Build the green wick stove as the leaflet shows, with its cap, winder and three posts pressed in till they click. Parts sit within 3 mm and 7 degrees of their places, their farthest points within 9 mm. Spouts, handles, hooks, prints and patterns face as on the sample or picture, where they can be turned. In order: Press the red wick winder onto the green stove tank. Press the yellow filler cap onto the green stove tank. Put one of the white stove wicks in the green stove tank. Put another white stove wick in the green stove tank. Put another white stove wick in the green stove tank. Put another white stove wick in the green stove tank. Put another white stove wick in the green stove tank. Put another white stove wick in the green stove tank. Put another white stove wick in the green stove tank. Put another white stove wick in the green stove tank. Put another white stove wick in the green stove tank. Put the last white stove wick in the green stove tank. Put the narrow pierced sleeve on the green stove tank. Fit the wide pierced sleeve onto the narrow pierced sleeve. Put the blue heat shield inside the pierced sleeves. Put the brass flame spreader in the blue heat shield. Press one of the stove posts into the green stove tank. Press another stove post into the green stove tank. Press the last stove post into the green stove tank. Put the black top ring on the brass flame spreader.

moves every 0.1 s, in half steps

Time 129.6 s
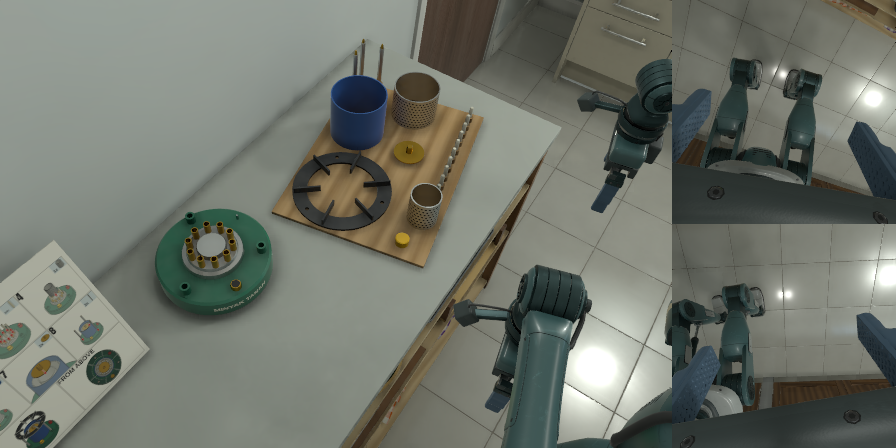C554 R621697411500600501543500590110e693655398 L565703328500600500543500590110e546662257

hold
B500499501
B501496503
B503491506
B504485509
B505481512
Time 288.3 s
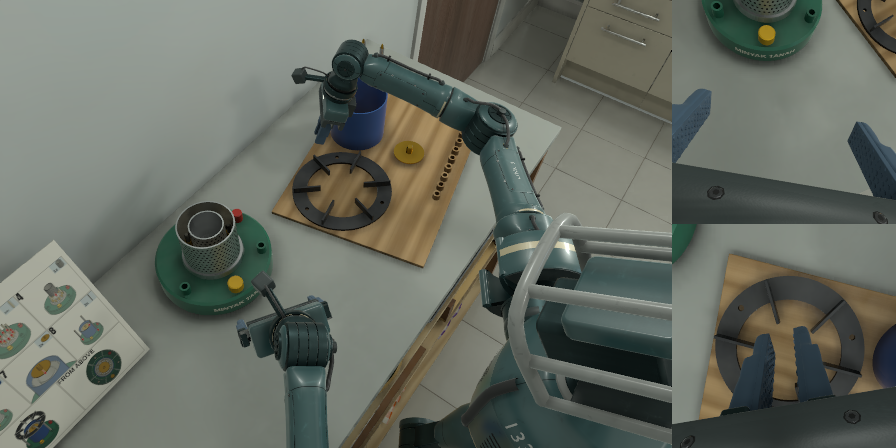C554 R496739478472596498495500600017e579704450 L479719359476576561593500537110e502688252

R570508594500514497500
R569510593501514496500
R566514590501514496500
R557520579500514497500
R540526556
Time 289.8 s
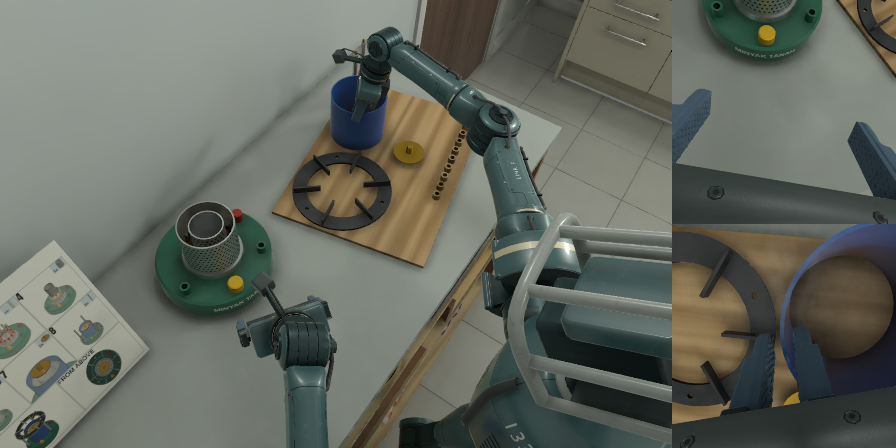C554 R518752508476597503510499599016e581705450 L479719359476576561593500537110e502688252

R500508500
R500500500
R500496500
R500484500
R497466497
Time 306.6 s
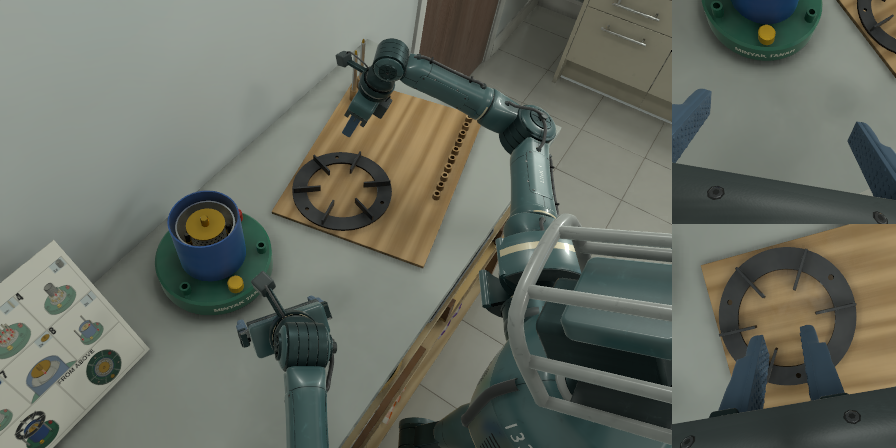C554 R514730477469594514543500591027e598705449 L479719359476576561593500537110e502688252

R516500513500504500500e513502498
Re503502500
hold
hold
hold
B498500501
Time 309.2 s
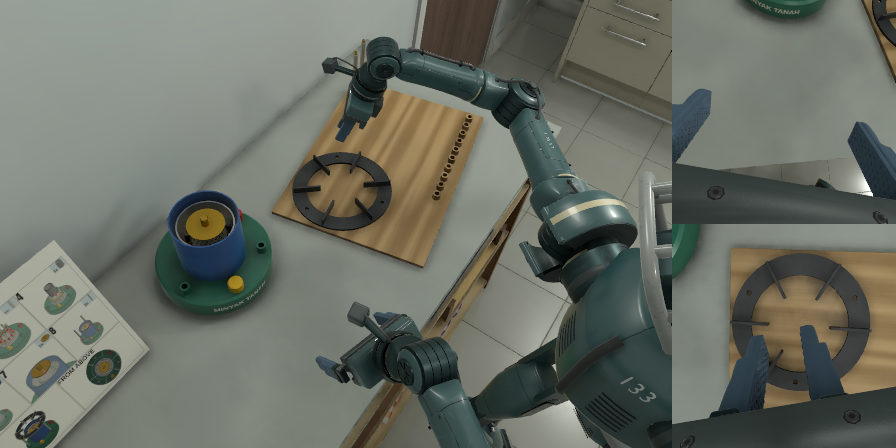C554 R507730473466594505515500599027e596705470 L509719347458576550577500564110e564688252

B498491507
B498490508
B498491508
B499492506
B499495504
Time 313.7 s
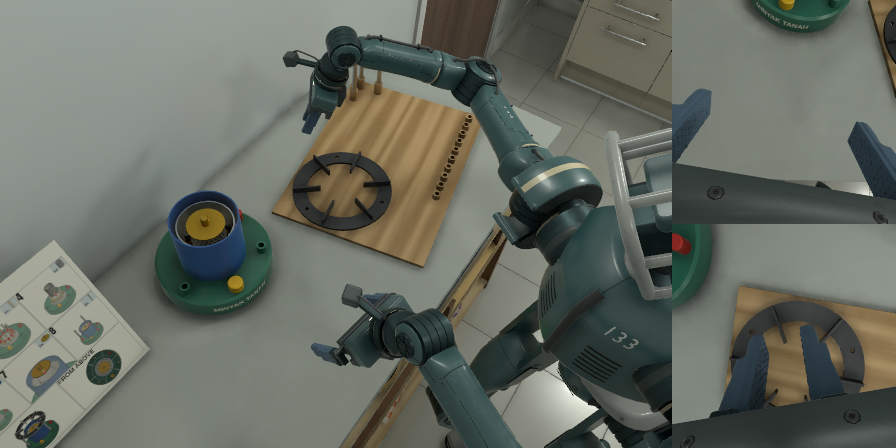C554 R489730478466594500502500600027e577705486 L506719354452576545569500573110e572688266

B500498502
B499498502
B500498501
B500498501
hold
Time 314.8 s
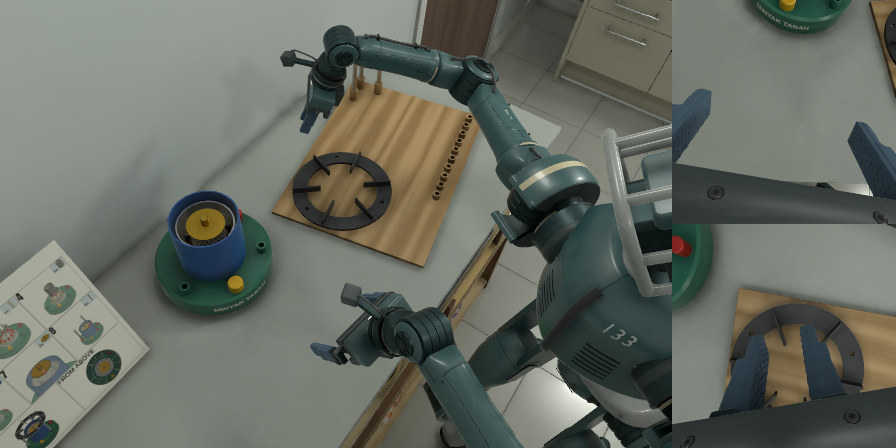C554 R488729479466594500502500600027e576705487 L506719354452576545568500573110e572688267

R524480549501506504500
R539486575501514510500
R549494593500518511500
R552500599501518510500
R550504600503516511500
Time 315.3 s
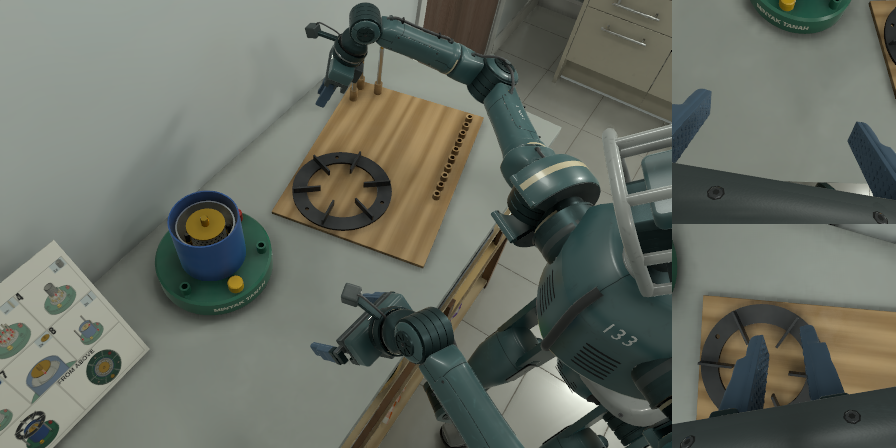C554 R496726495461592504511500599027e588707489 L506719354452576545568500573110e572688267

R552506599503516511500e558518501
R553508600501516510500e548516500
R552508601501516510500e541514498
R552508601503518511500e535512498
R553506600504518510500
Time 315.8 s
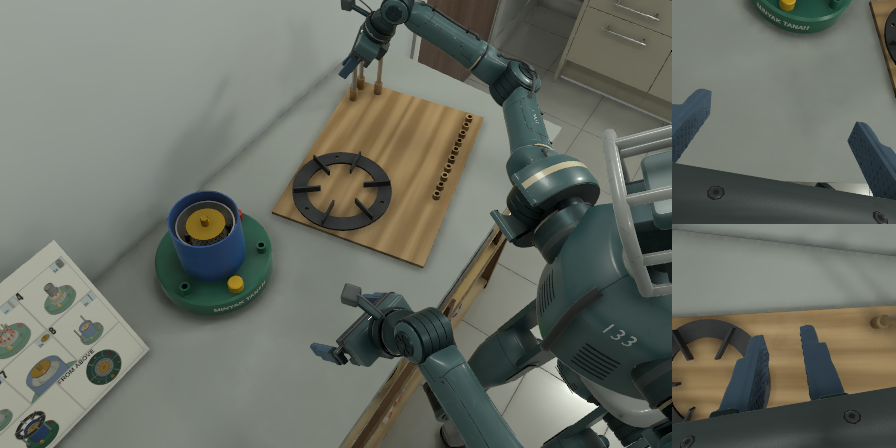C554 R511728524452587513527500596027e601710489 L506719354452576545568500573110e572688267

R553506600504516510500
R553506603504516510500
R553506603506518511500
R553508600506518511500
R550514594506518508500
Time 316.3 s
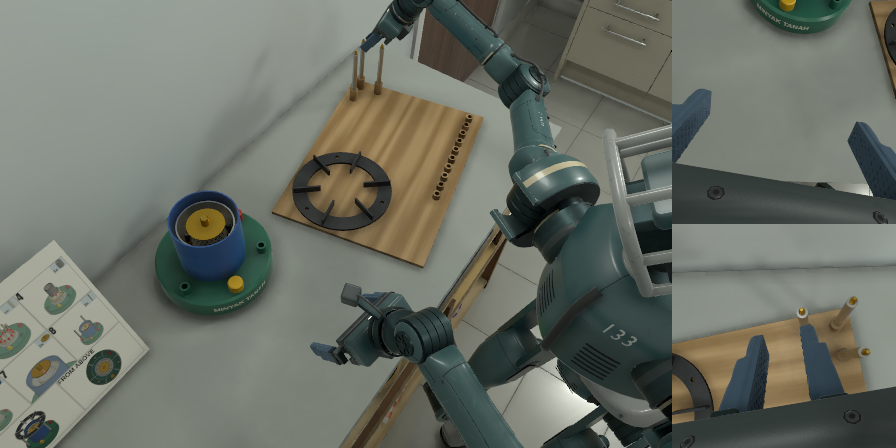C554 R526730551447581524541500591027e605712488 L506719354452576545568500573110e572688267

R543522585506516508500
R529526559503510506500
R514524531
R504514510
R503506503
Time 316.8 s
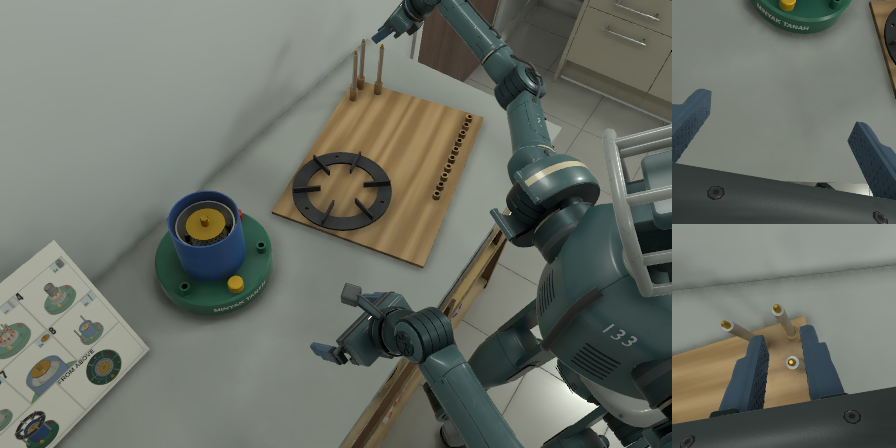C554 R532735564446579529548500588027e603713488 L506719354452576545568500573110e572688267

hold
R500500500
hold
hold
R499500499
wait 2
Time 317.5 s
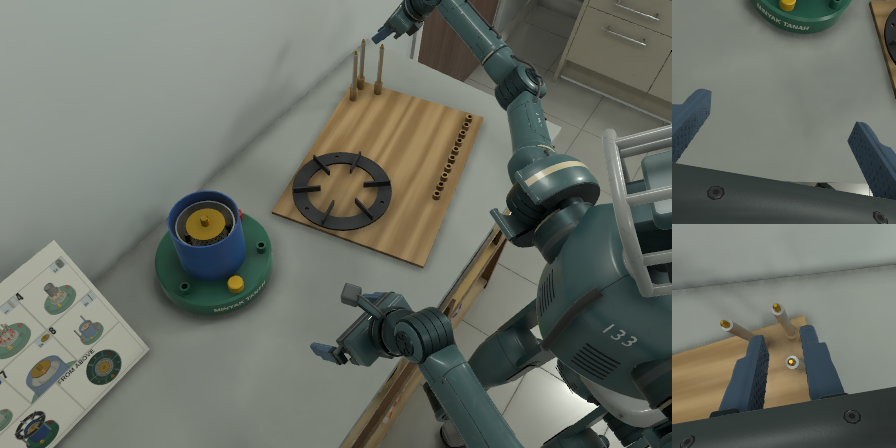C554 R532736564446579529548500588027e603713488 L506719354452576545568500573110e572688267

hold
R499512501501500501500
R497528503503500500500
R497548503
R497560500
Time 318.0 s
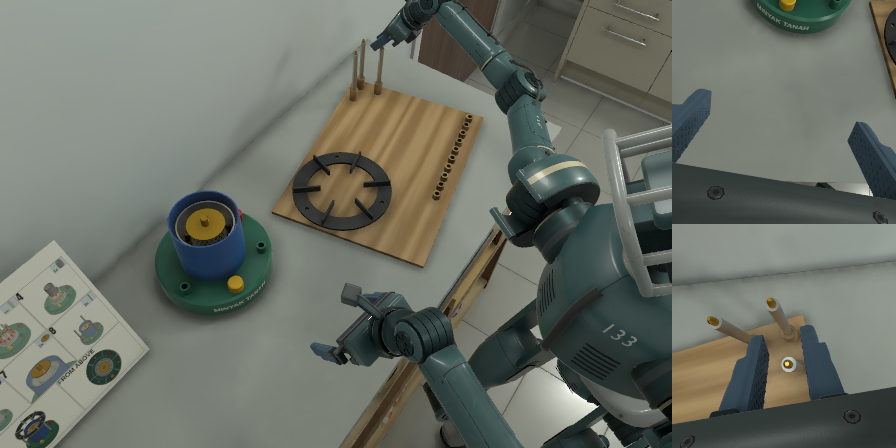C554 R532743564446579530548499588027e604715488 L506719354452576545568500573110e572688267

R500564500
R501560499
R501546499
R500528500500500500473
R500514500
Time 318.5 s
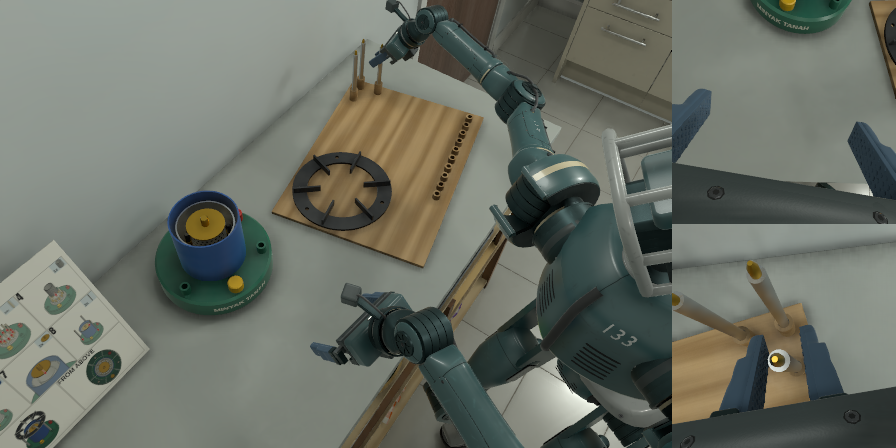C554 R532755564446579530548499588022e605721487 L506719354452576545568500573110e572688267

R500506500
hold
R500496500
R500484500
R500468500
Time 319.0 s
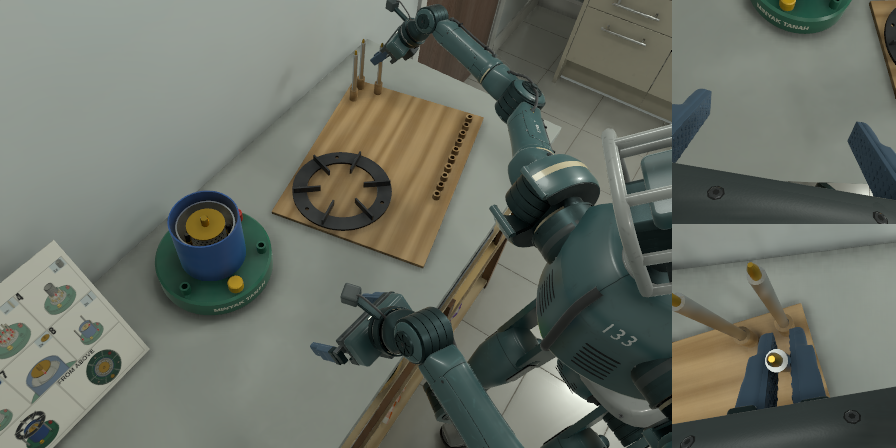C554 R532753564446579530548499588011e605721487 L506719354452576545568500573110e572688267

R500454500
R496446496
R480444478500498500500
R460450458500494500500
R442460437500488500500
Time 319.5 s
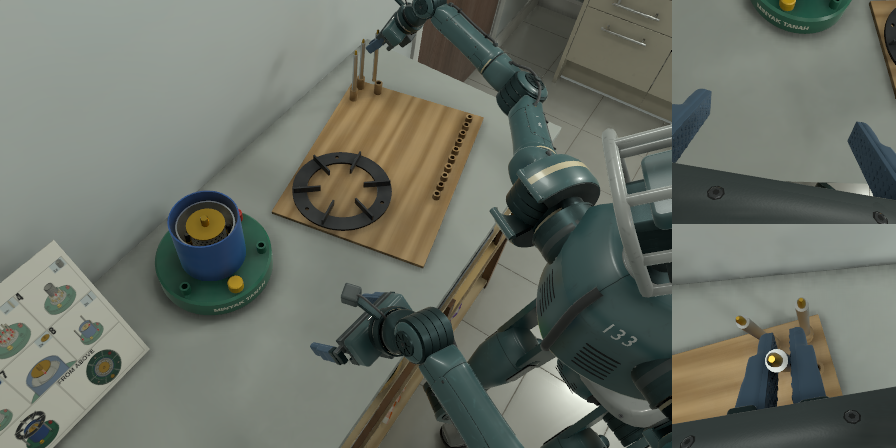C554 R526740558445579529546499589011e605716488 L506719354452576545568500573110e572688267

R429468421500484500500
R423476416500482500500e482504502
R422480414499482501500e475502503
R422480414497482500500
R422480414499484499500
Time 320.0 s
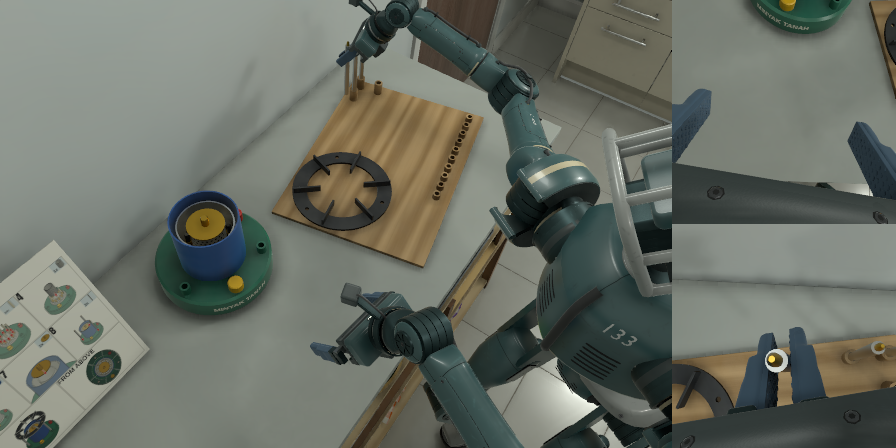C554 R506734536442579520531499595011e600715488 L506719354452576544568500573110e572688267

R422480414500484500500
R422482414500484500500
R422484414500484500500
R422484414500484500500
R424486414499484501500e445490496
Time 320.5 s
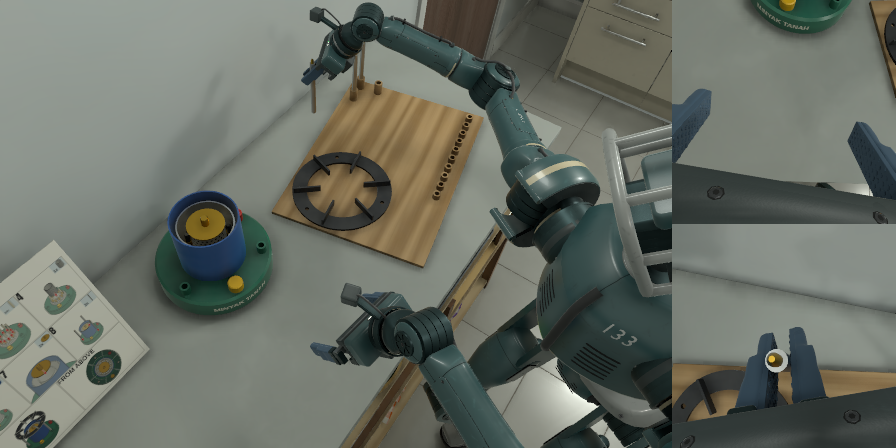C554 R487730516440579513519499598011e589711489 L506719354452576544568500573110e572688267

R424490414499484501500e442492493
R422492414500484500500
R420492413500484500500
R422496414500484500500
R423498416500484500500
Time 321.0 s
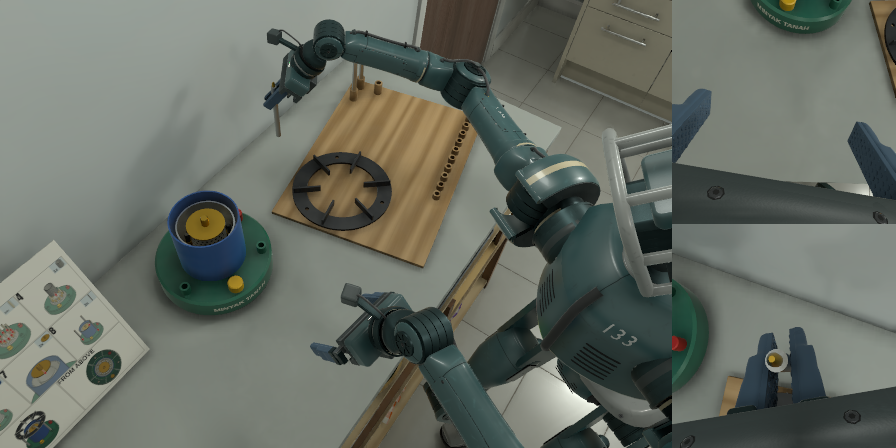C554 R465728491439579502503499600011e572707486 L506719354452576544568500573110e572688267

R423500416500484500500
R424500414500484500500
R422502414500484500500
R422504414500484500500
R422506414499484501500
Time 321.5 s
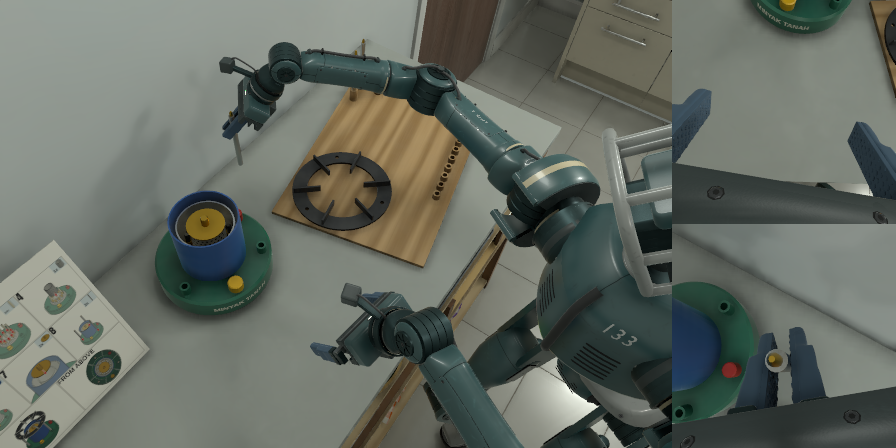C554 R444728468439579493488500599011e553702476 L506719354452576544568500573110e572688267

R424506414499486501500
R424506414500486500500e425484434
R423508416501484501500e427484426
R426514419500484503500
R436522428500486500500
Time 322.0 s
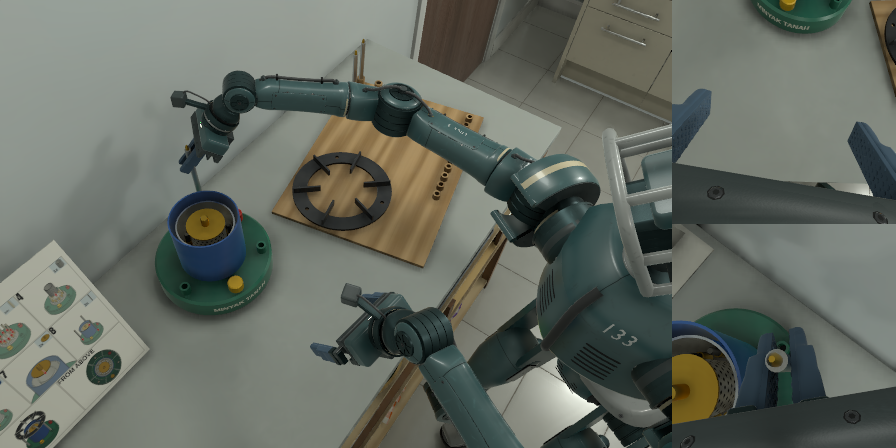C554 R425732446441579484475500597011e534699458 L506719354452576544568500573110e572688267

R456526451500490500500
R476524473
R490516493
hold
hold
hold
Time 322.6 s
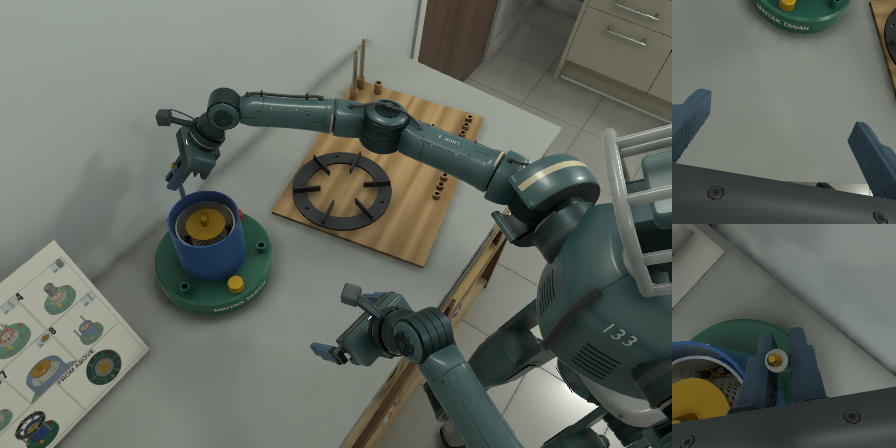C554 R420736441441579483472500596011e527701448 L506719354452576545568500573110e572688267

hold
hold
R503510500
R504522499
R503526500
R501522501
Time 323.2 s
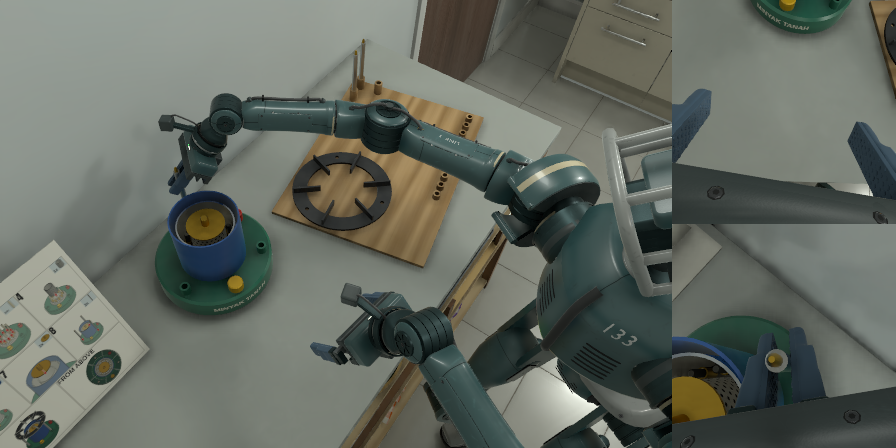C554 R420739441441579483472500596011e528702450 L506719354452576545568500573110e572688267

R500514500
hold
hold
hold
R500506500
R500516500
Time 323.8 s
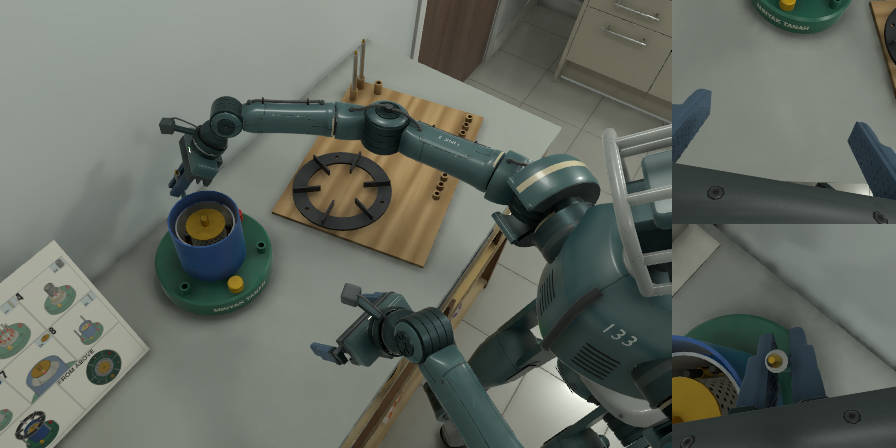C554 R420741441441579483472500596011e528703450 L506719354452576545568500573110e572688267

R501524501
R501526501
R500526500
R500532500
R500534500
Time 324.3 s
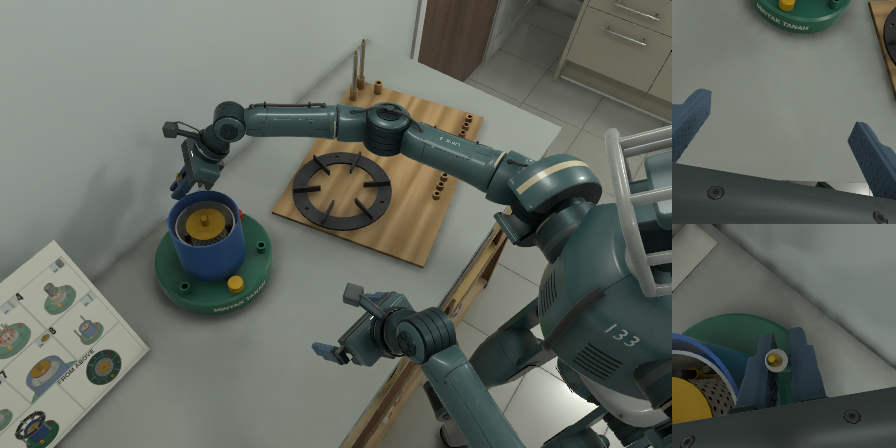C554 R421744441440578483472500596011e528705451 L506718354452575545568500573110e572688267

R501532499501500496500
hold
hold
R501524499
R503516500
R501508501
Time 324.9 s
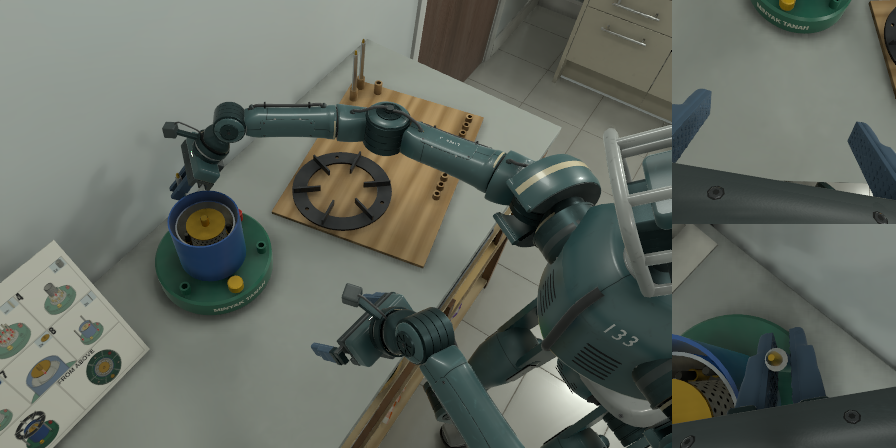C554 R420744441439578483472499596011e528705451 L506719354452576545568500573110e572688267

R501502501501500496512
R501498499
hold
R500496500
R500494500
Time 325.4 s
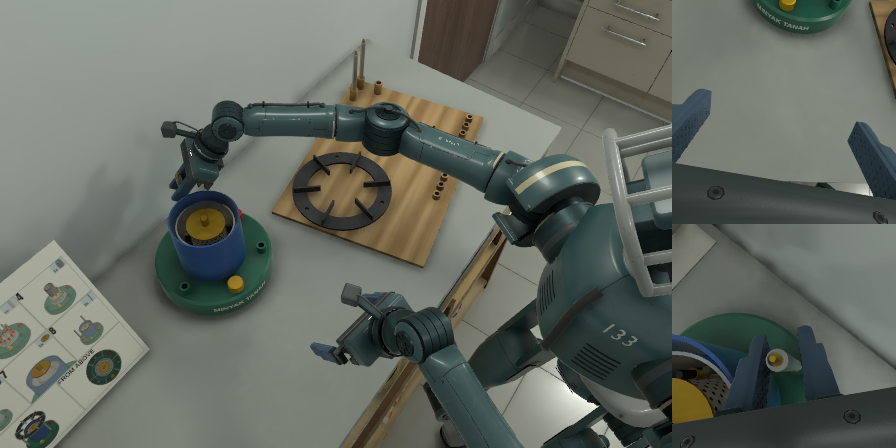C554 R420743441441579483472499596023e528705451 L506719354452576545568500573110e572688267

R500482500
R500466500
R500438500
R500418500e497458486
R504418504
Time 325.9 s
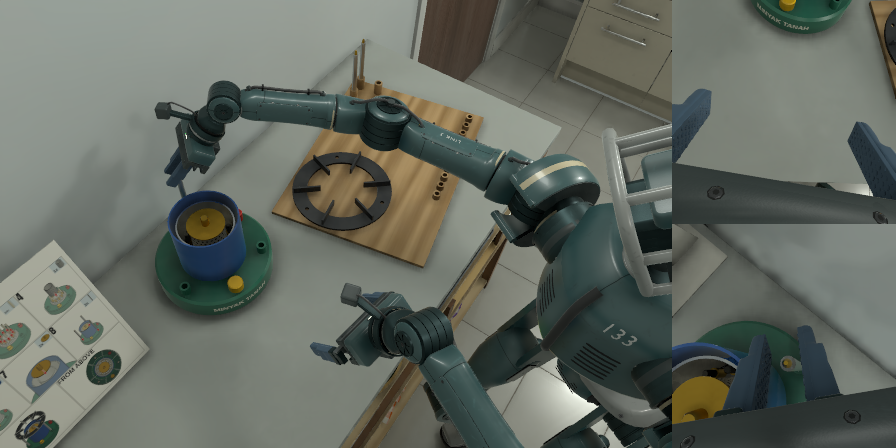C554 R420729441441579483472500596023e527699449 L506719354452576545568500573110e572688267

R510432513500500500503
R527458535500508497500
R546478559500518497500
R564494580499526496500
R573502591500532494500
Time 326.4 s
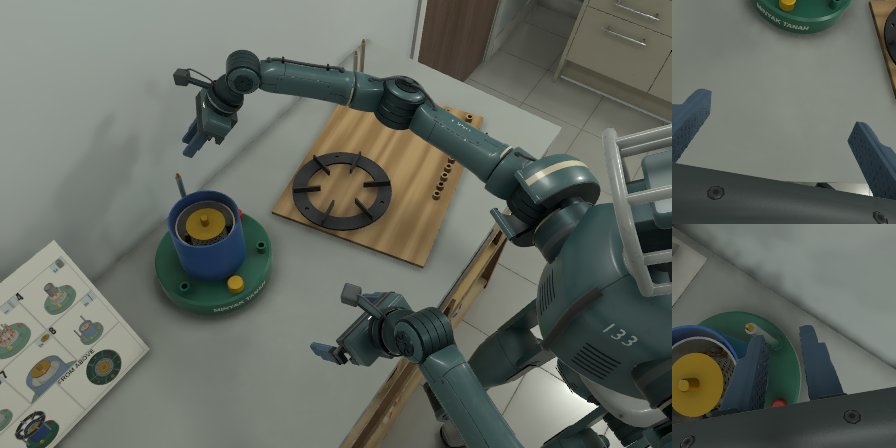C554 R431721455441580491486500599026e535696459 L506719354452576545568500573110e572688267

R576508594500532494500
R576510594500530494500
R577510596499530493500
R576510594500530494500
R576510594500530494500
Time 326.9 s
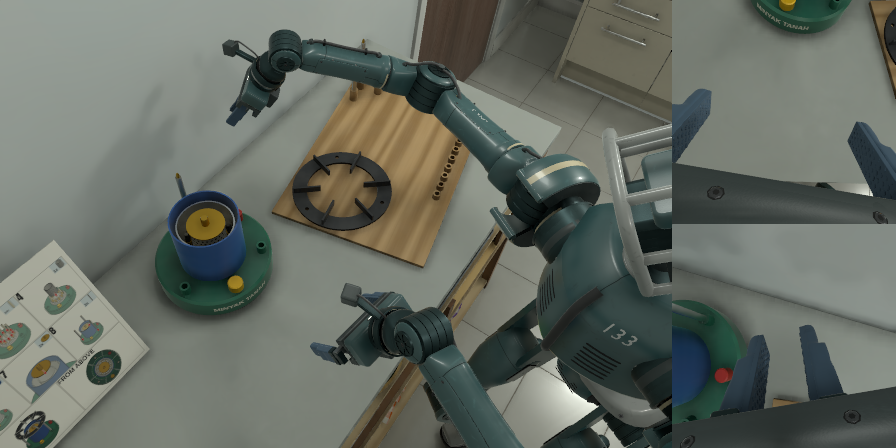C554 R449723478444583506512500599026e552700476 L506719354452576545568500573110e572688267

R576510594500530494500
R576510594500530494500
R577510593500530494500
R579512594499530496500
R579510594497530494500e545524517 Le500500500
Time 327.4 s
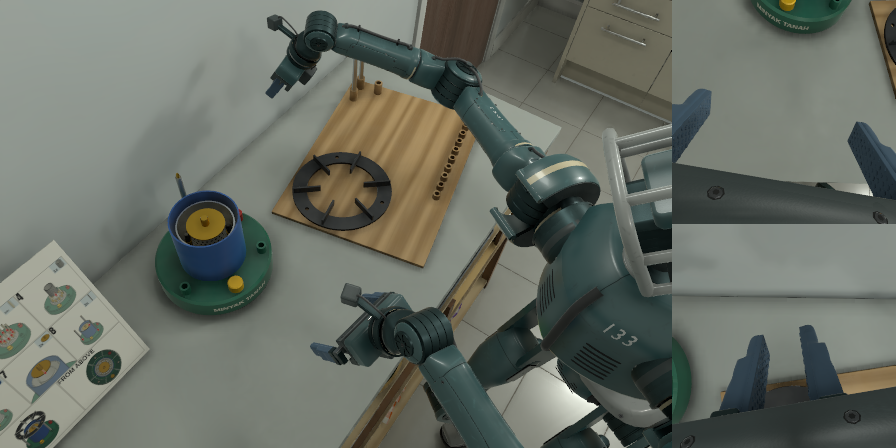C554 R472726505452585521541500591026e567705484 L506719354452576545568500573110e572688267

R579510594496530496500
R576510591496530496500
R577510593499530496500
R577508593499530496500
R579510594499532496500
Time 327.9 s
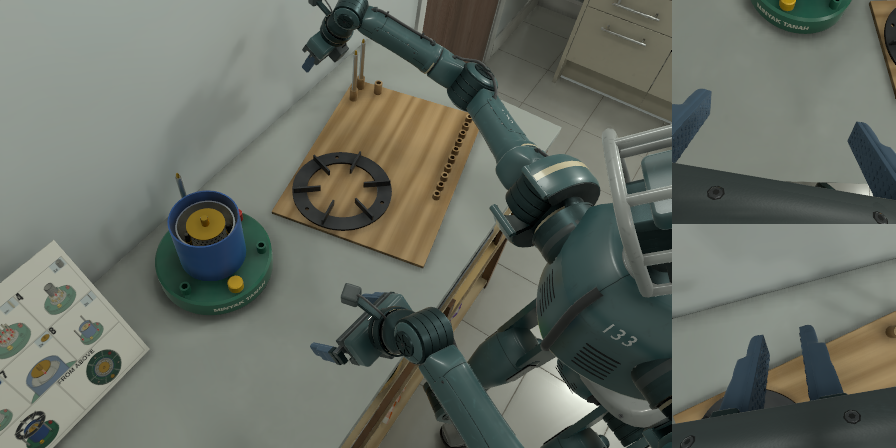C554 R492728529462588530564501577026e577710487 L506719354452576545568500573110e572688267

R579510594496532496500
R577510593496532496500e508508500
R577512590499532496500
R570518583499530496500
R563522573499526496500
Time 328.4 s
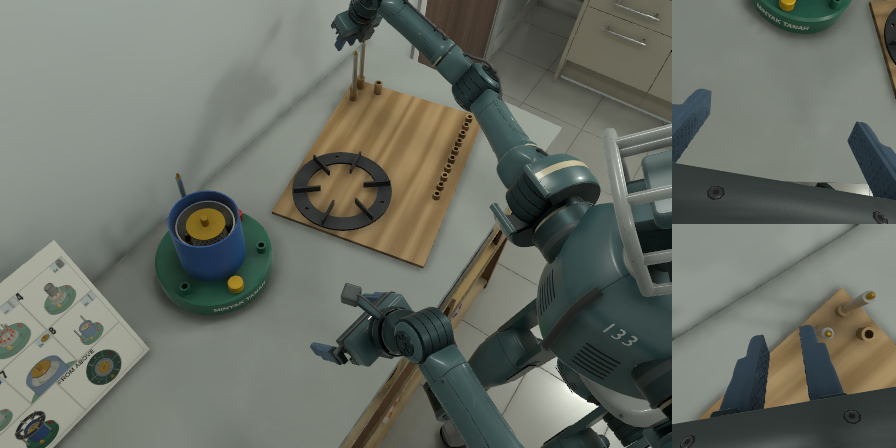C554 R512732552475590536583500556026e579711487 L506719354452576545568500573110e572688267

R540526551499516499500
R523526528
R509516511
hold
hold
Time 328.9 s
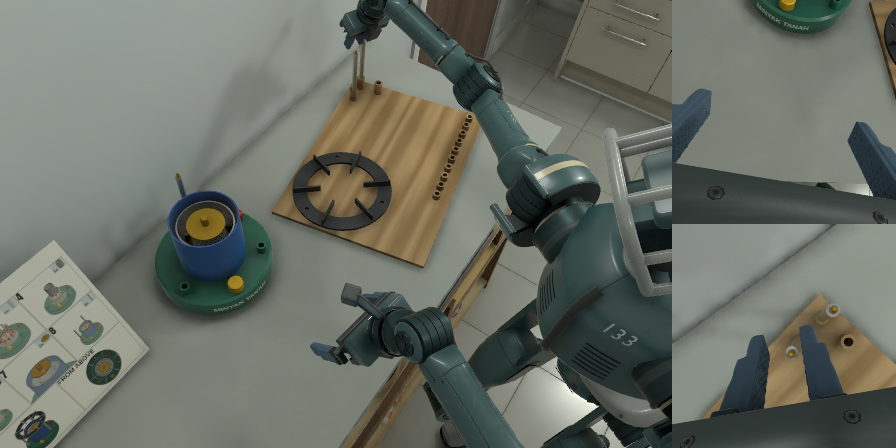C554 R517736558477590537585500552026e580711487 L506719354452576545568500573110e572688267

R500500500
R500502500
R501514501501500499500
R504526501
R504546501501500499500
R501560501
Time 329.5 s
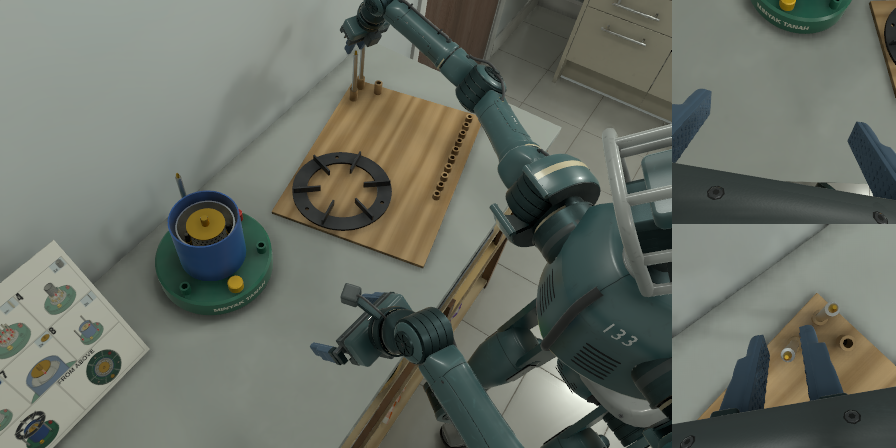C554 R517742558478590538585499552026e582712488 L506719354452576545568500573110e572688267

R499564499
R499560499
R501544499
R503528500500500500474
R500512500
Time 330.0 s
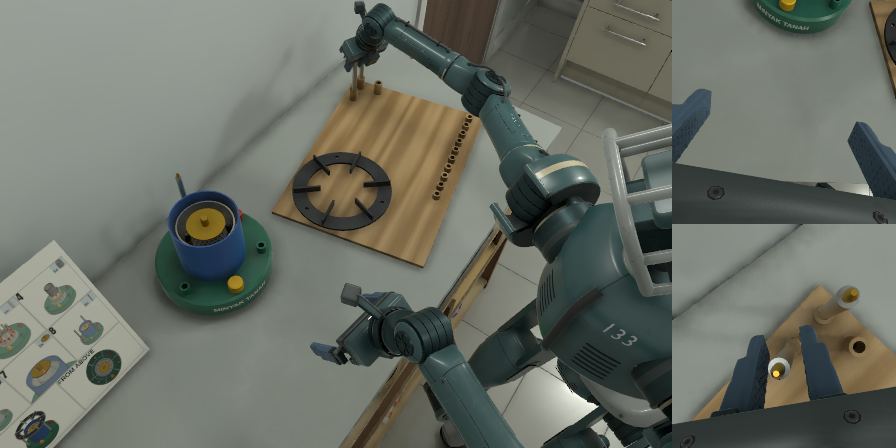C554 R517755558478590538585499552023e585715488 L506719354452576545568500573110e572688267

R497504500
hold
R500500500
hold
hold
R500484500
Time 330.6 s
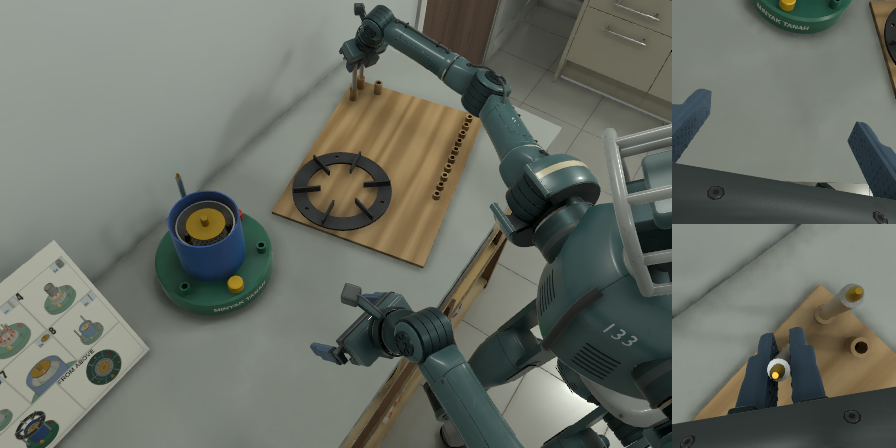C554 R517755558478590538585499552011e585715488 L506719354452576545568500573110e572688267

R500468500
R500452500
R500444494e493494499
R494442472500498500500e500502500
R485446444500494500500
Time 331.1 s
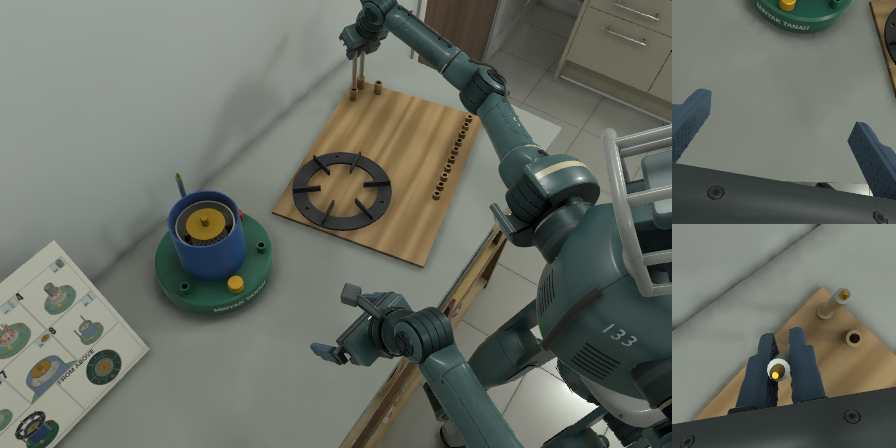C554 R516742554477590538585499553011e584714488 L506719354452576545568500573110e572688267

R480452418500488500500
R477460401500484500500
R472466391499482499500
R472470388499482499500
R472472388497482500500
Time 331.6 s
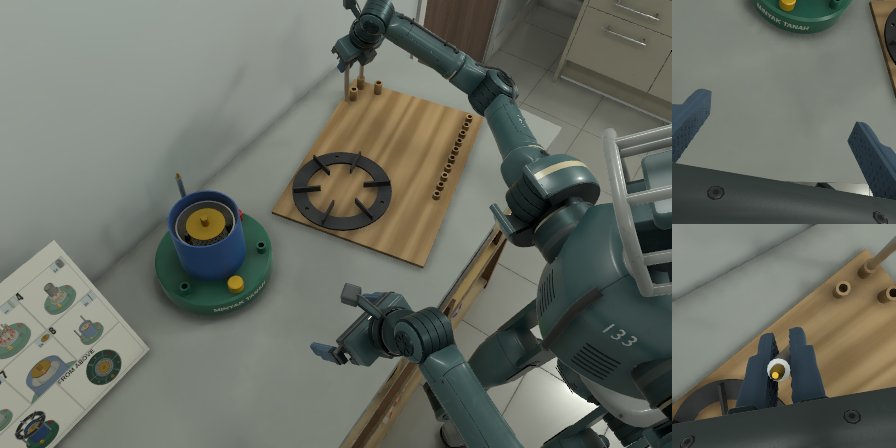C554 R510732528472589535576499565011e589716488 L506719354452576545568500573110e572688267

R474472390497482500500e493504499
R472470388499482499500
R471470387500482500500
R472472388500484500500
R472470391497484500500
